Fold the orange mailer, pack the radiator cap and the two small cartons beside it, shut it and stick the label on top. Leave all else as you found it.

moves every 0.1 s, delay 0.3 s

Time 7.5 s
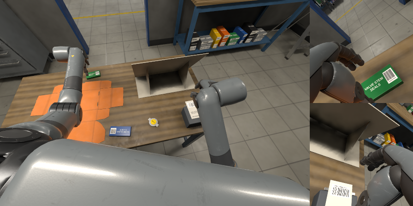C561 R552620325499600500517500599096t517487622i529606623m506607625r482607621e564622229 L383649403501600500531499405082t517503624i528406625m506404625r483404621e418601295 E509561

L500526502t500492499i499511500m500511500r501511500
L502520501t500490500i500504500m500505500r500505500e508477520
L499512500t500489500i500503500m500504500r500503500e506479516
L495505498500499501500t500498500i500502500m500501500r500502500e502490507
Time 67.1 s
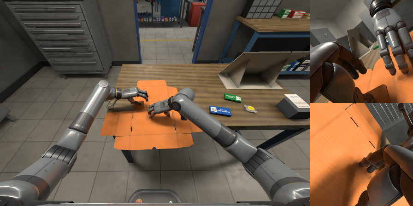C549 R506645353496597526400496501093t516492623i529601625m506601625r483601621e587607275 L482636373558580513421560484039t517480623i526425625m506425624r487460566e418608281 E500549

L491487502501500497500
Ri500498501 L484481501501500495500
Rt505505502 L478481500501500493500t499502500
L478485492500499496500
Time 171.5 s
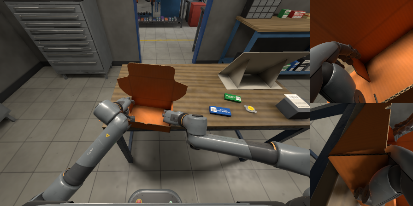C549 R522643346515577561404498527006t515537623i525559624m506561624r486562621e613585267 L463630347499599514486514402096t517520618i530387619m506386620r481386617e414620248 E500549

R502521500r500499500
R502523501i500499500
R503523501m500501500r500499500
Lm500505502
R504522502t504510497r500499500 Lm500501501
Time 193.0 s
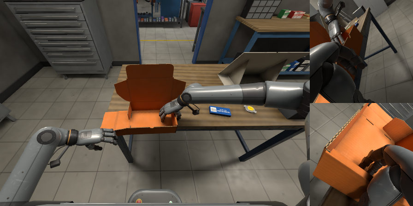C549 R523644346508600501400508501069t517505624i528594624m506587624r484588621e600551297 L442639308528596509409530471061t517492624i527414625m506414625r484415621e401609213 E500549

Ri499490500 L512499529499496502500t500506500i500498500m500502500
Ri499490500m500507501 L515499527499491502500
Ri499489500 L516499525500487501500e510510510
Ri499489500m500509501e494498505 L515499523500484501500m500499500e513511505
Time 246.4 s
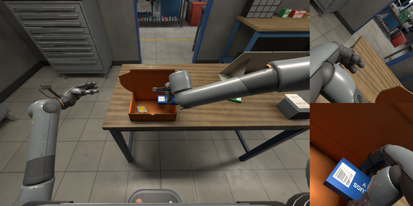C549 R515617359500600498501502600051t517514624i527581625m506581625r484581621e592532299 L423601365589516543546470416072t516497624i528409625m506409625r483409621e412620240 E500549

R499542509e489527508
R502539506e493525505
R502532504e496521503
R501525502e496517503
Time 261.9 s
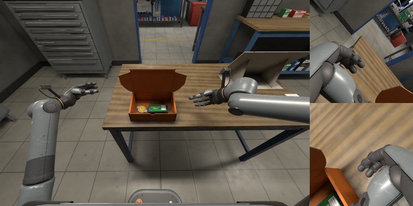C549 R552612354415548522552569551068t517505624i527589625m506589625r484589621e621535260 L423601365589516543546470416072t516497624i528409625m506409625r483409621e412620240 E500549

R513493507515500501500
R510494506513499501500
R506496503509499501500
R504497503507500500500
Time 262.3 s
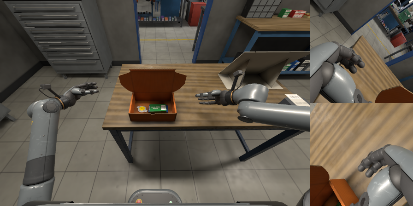C549 R558609356413539532550567555068t517505624i527589625m506589625r484589621e623535254 L423601365589516543546470416072t516497624i528409625m506409625r483409621e412620241 E500549

R504497503507500500500
R505497503507499501500
R506497504507499501500
R507495506510500501500
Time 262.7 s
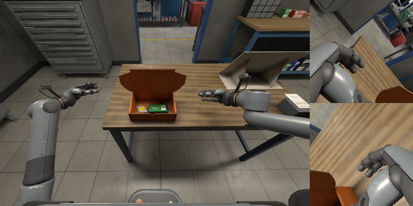C549 R561607358413533537550557566068t517505624i527589625m506589625r484589621e625540250 L423601365589516543546470416072t516497624i528409625m506409625r483409621e412620240 E500549

R511493507514500501500
R514492507516500501500
R515492509518500501500
R513494508515500501500
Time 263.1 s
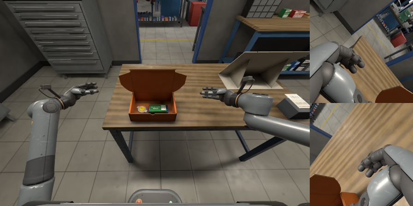C549 R564605360412527540548548573068t517505624i527589625m506589625r484589621e626551245 L423601365589516543546470416072t516497624i528409625m506409625r483409621e412620240 E500549

hold
R500499501502500500500
hold
hold
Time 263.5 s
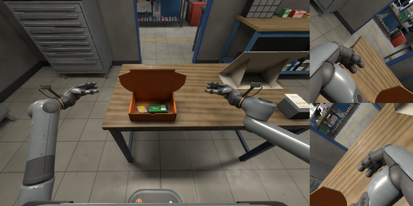C549 R570602364412517545548531582068t517505624i527589625m506589625r484589621e625571237 L423601365589516543546470416072t516497624i528409625m506409625r483409621e412620241 E500549

hold
R487500516506497501500t500502500i500499500m500497500r500497500 L514500516506503500500i500502500m500503500r500502500
R474500532513495502500t500507500i499493500m500492500r501491500 L528500532512505499500t500494500i499508500m500508500r501507500
R469502539515494502500t500511500i499489500m500488500r501488500 L534501539514506499500t500490500i499512500m500512500r501511500
R470502537515494501500t500511500i499489500m500488500r501488500e471541534 L534502537514506499500i499511500m500512500r501511500
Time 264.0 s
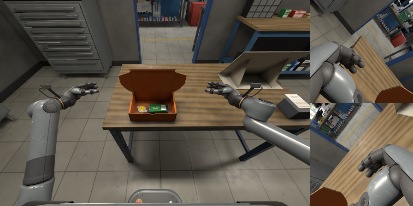C549 R570602364412517545548530582068t517505624i527589625m506589625r484589621e624573237 L423601365589516543546470416072t516497624i528409625m506409625r483409621e412620241 E500549

R470500526513495501500t500510500i499490500m500494500r500495500 L532500527512505499500t500491500i499511500m500511500r501512500
R470499515509497501500t500502500i499494500m500495500r500495500 L529499516509504499500t500491500i500505500m500505500r500505500
R472499508t500502500 L529499509505502499500t500501500i500501500m500501500r500505500
R473499506501500500500t500500499i500498500m500499500 L529499506t501491499i499507499m500504499
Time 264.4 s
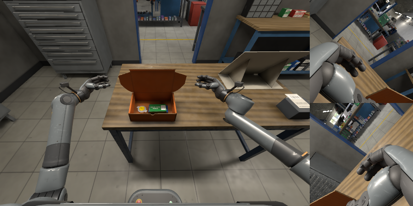C549 R560602376409507540541516590051t517512624i527581625m506579625r485579621e614592250 L434601377592508538539485409056t517491624i527419625m506418625r484418621e417620252 E500549

R474500503t500505499i500496499m500498499 L528500503t500499500i500502500m500502500
R476500500t500502500i500499500m500500499 L526500500t500495500
R485499499i500501500 L515499499t500499500
L505499499
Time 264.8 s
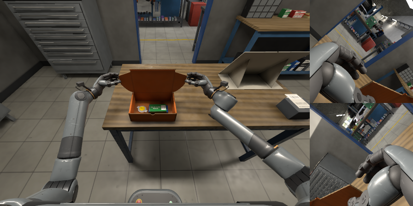C549 R545601384407502536537506593038t517518624i526573625m506573625r485573621e606600258 L449601384594502534534494406041t517484624i526426625m506426625r485427621e423621258 E500549

hold
R500500500t500501500
Rt500503500i500496500m500498501r500497500 Lt500497500i500503500m500503500r500504500
Rt500505500i499494500m500496501r500495500 Lt500495500i499506500m500505500r501506500
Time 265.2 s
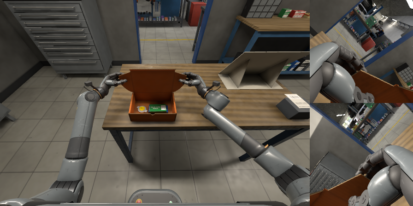C549 R539601384407502537537506593036t517520624i526572625m506573624r485573621e603603259 L456601384594502534534494406035t517479624i526428625m506427625r485427621e427622258 E500549

Rt500505500m500496500 Lt500495500m500505500r501506500
Rt500505500i499494500m500494500r500495500 Lt500495500i499506500m500505500r501506500
Rt500504500i499494500m500494500r500495500 Lt500495500i499506500m500505500r501506500
Rt499504500i499494500m500495500r500495500 Lt500496500i499506500m500505500r501506499
Rt499504500i499494500m500494500r500495500 Lt500495500i499506500m500506500r501506499
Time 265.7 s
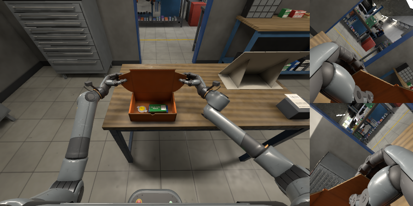C549 R539601384407502537537506593028t517525624i525567625m506570625r486568621e603603259 L456601384594502534534494406027t517475624i525433625m506432625r486433621e427622258 E500549

Rt500505500i499494500m500494500r500495500 Lt500495500i499506500m500506500r501506500
Rt500505500i499493500m500494500r500495500 Lt500495500i499506500m500506500
Rt500505500i499493500m500494500r500495500 Lt500495500i499507500m500506500r500499500
Rt500505500m500494500r500495500 Lt500495500m500506500
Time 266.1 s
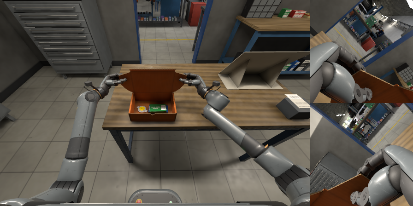C549 R539601384407502537537506593016t517529624i525560625m506563625r486562621e603603259 L456601384594502534534494406015t517470624i525440625m506438625r486440621e427622258 E500549

Rt500505500m500494500r500495500 Lt500498500i500503499m500503500r500500499
Rt500502499i500496499m500499499r501493500 Lt500496498i500503498m500501499
Rt501506498i500494498m500500499r500499499 Lt501492497i500505498m500501498
Rt501511496i499493497m500499498r500497499 Lt501490496i500506498m500502498
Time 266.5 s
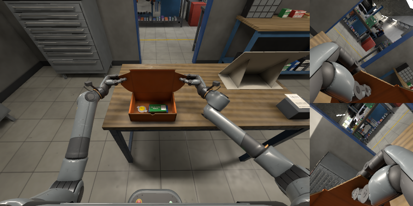C549 R539601384407502537537506593003t517535624i524553626m506555625r487557621e603603259 L456601384594502534534494406002t517464624i524447626m506445625r486441621e426622258 E500549

Rt502513496
Ri500494498m500498499r500498499 Lm500503499
Rr500497499
hold
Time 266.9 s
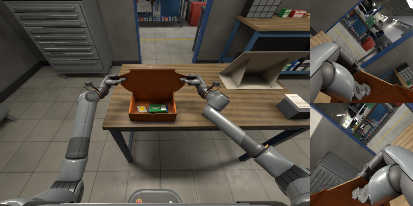C549 R539601384407502536537506593000t517535624i524550625m506553624r487555621e603602259 L456601384594502534534494406000t517463623i524448625m506445624r486442621e426622258 E500549

Rr500498499
hold
hold
hold
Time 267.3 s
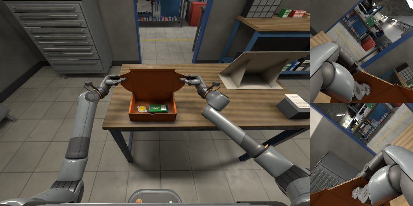C549 R539601384407502536536506593000t517536624i524551625m506553624r487554621e603602259 L456601384594502534534494406000t517463623i524448625m506446624r486442621e426622258 E500549

Le491498499
Le473493497
Le460488496
L498501499e458483497
Le460480499
Le462477501
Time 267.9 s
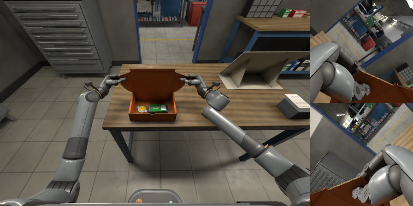C549 R539601384407502536536506593000t517536624i524551625m506553624r487554621e603602259 L456601385594502534534494406000t517463623i524448625m506446624r486442621e421621257 E500549

L498501500e466476503
Le471476504
L498501500e476478504
Le481481504
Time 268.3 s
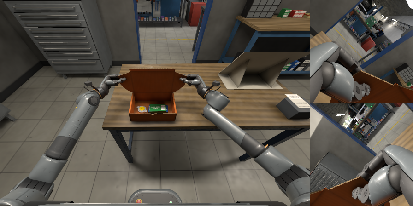C549 R538601384407502536536506593000t517536624i524551625m506553624r487554621e603602259 L457600384594502534534494406000t517463623i524448625m506446624r486442621e404612257 E500549

L498501500e486484503
Le490488503
L498501500500499501500e493492502
hold
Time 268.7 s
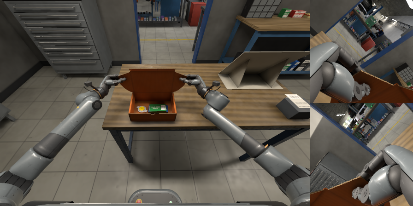C549 R538601384407502536536506593000t517536624i524551625m506553624r487554621e603603259 L457600384594502533534494406000t517463623i524448625m506446625r486442621e394603260 E500549

L498501500500500500500
hold
L498501500
hold
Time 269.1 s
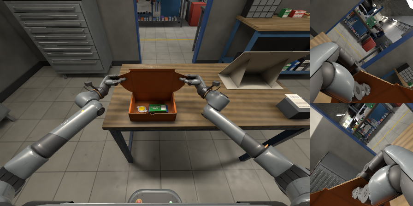C549 R538601384407502536536506593000t517536624i524551625m506553624r487554621e603602260 L457600384594502534534495406000t517463623i524448625m506446625r486442621e391600261 E500549

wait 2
R499500494498507499500 L501502494497493501500e510515490
R498500488495514498500 L503502487495487502500
R497500485494516498500 L506502481493482502500
R495500486494516498500i500496498e480521482 L506501481493480502500
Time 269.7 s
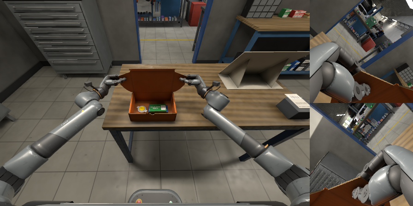C549 R538601384407502538538506592000t517535624i524551625m506553624r487554621e603603259 L457600384594502534534495406000t517463623i524448625m506446625r486442621e390599261 E500549

R494500487494516498500e479519487 L509501487494482502500t501492498m500505498r500503499
R492500489493516498500i500496499r500494497e477517491 L512501490494484502500
R488501490493516497500e474516496 L513502491493484503500
R486501491493515497500 L514501492493485503500
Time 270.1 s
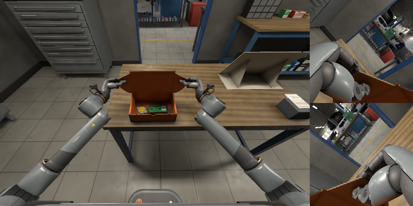C549 R538601379419509558559512580000t516536623i524550625m506554624r487557622e596611251 L457600379582510556557488418000t517462623i524448625m506445625r486440621e399611252 E500549

R485501493493515497500 L516502493492485503500
R485501495493515496500 L517502495492484504500
R484502496493515496500 L518502497493484505500
R483502498494515495500 L518502499494485505500
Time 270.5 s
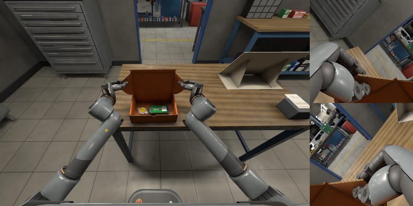C549 R535601375436519574577516562000t517537623i524551625m506554624r487557622e586618249 L461600375566519572575485435000t517462623i524448625m506445625r486441621e413619248 E500549

R482502500494515495500e470503520 L518502500494485505500e525501521
R482502501494514495500t501509497i499493497m500496498r500498499 L518502501494486505500e521499524
R487503502496508497500 L514502502496492503500e516499516
hold
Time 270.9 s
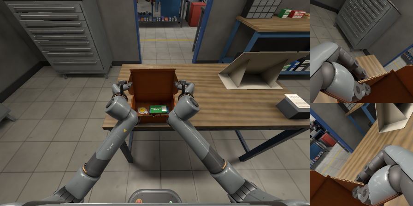C549 R530601373457530585590515541000t517537623i524552625m506554624r487554621e573622254 L466600373546530584589485457000t518463623i524447625m506445625r487443620e427624252 E500549

R496503502499499500500 L507503502498501500500t500493498i499509497m500505497
hold
L506503502
hold
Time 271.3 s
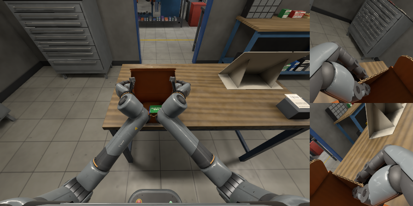C549 R527601373468535588595513529000t518537623i524553626m506554624r487553620e565622259 L468600373534534588594488468001t517462623i524445626m506444625r487443620e433623258 E500549

R496504501t500509497r500501500 L506504500
R496509494 L506508494
R495514487 L505513487
R495517484 L505517484
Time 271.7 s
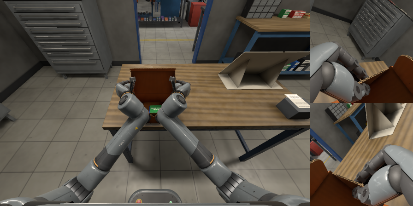C549 R527601373468535588595512529000t518537623i524553626m506554624r487553620e565622260 L468600373534535587594488469002t517462623i524444626m506444625r487443620e433623258 E500549

R496519485 L505518484
R496520487500498500500 L505519485500502499500
R496521488501498500500e510501483 L504520487501501499500e491501481
R496523488502498500500e511500483 L504522488502501500500t502494498i499511496
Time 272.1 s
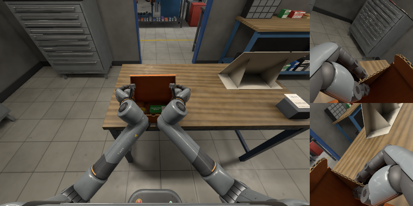C549 R527604368468534588595512529000t517537623i524554626m506554624r487554620e566624255 L468603368534535588594488468002t516462623i524444626m506444625r487443620e432624253 E500549

R496524489503498500500e510500483 L504523490503502500500
R496524491504498500500t500508498e510500484 L503524491504502499500
R496522492505498500500e509499487 L503522492504501499500
R495516496 L503515495502501500500
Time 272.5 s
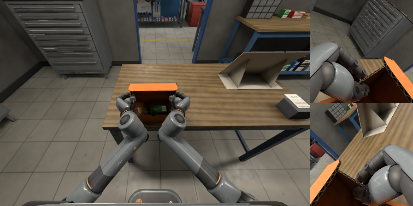C549 R527612360468531590595511530000t517537623i524554626m506554624r487554620e570624246 L468611360534531589594490468002t516462623i524444626m506444625r487443620e428625244 E500549

hold
hold
hold
R496502501t501506498i499492498m500497499
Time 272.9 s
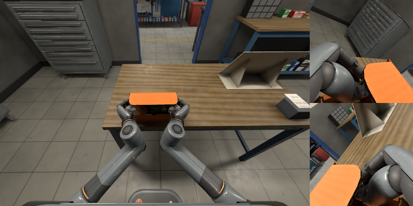C549 R526618356468526591595509530001t516537623i524554626m506554624r487554620e573624240 L468618356534526591594491467002t516463623i524445626m506445624r487443620e425624237 E500549

R496502499t500502499i500497499m500499499 Lt503493498
R497502494t500499500i500500499m500501500
R497502488t500499500i500503500m500501500r500502500
R497501481t500499500i500502500m500502500r500503500
R500500475t500498500i500505501m500503500r500504500 L503500501
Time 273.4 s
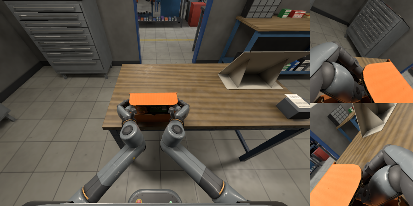C549 R526618356468526591595509530001t516537623i524555626m506554624r487554620e573624239 L468618356534526591594491467002t516463623i524445626m506445624r487443620e425624237 E500549

R507498477499496498500t500495500i501508500m500506500r499506500 Li499510496m500503499
R514495484497493495500t501488500i501515498m500511500r499511501e526490485
R524491494494491491500t501484500i502518497m500515501r499514501e534485492
R530488502492489489500t501483500i502517498m500516501r498518501e538481497
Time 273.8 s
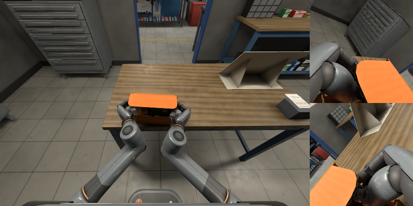C549 R527618348468526591595509531007t516533624i524558627m506556624r487557620e575624232 L469618356534526590594491467000t517463623i524446625m506446624r487443620e425624237 E500549

R528487506492488488500t501483499i501515499m500518500e537480502
R522486507492488488500t501488499i501510500m500514500r499514500e534480508 Lt501489498i500504499m500500499
R514486510492488488500t500492499 Lt501488497i500503499
R507486512492488488500t500499500m500503500 L497501500
